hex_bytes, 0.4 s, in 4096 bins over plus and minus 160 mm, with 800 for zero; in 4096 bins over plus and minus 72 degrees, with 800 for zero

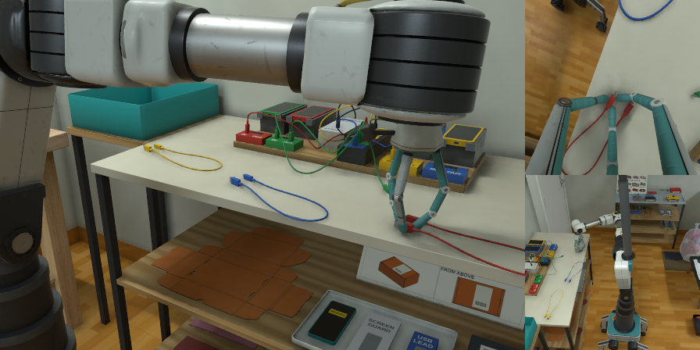R 262 389 753, 0 100 0, 62 0 78, 17, tips 0 -15 199, 14 7 200, -13 7 200. Base. Camera 403, 0 36 93, 100 0 0

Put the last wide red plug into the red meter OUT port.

800800800800800800F5D8007FD7FE7B67DA80382A7ED803800800800
